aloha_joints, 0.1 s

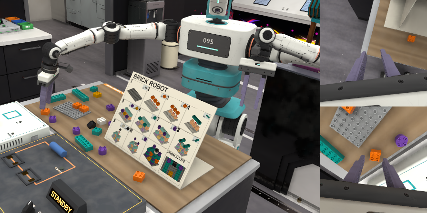R joints 92 43 -113 30 -80 74 -127, 595 -577 60, 8 -18 -98, 91 42 -1, 51. L joints 104 70 -77 134 -88 99 70, 387 281 228, 34 4 -94, 12 -99 0, 40. Torso joints 369. Base. Camera 1538 515 748, -79 -42 -44, -49 87 6
[1.808, 1.230, -1.350, 2.337, -1.539, 1.719, 1.219, 0.32, 1.610, 0.743, -1.978, 0.528, -1.390, 1.288, -2.218, 0.39, 0.369, 0.000, 0.000, 0.000]

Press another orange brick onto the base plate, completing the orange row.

[1.808, 1.230, -1.350, 2.337, -1.538, 1.719, 1.219, 0.32, 1.606, 0.738, -1.978, 0.519, -1.392, 1.280, -2.217, 0.39, 0.369, 0.000, 0.000, 0.000]
